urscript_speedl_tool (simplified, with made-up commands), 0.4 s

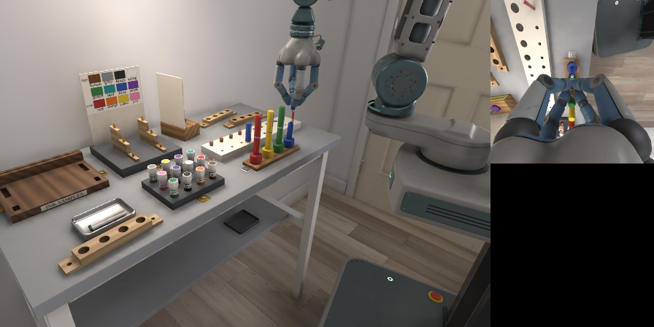R 143 257 841, 0 100 0, 4 0 -100, 6, tips 0 -12 157, 12 0 157, 0 13 157, -13 0 157. Base. Camera 408, 2 48 88, 100 -4 0

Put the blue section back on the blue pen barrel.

speedl(in_tool([0.000, -0.001, 0.056, 0.00, 0.00, 0.00]), a=5)
rq_move(255)
set_thumb([0.000, 0.000, 0.000])
set_index([0.000, 0.000, 0.000])
set_middle([0.000, 0.000, 0.000])
set_ring([0.000, 0.000, 0.000])
set_base([0.000, 0.000, 0.000])
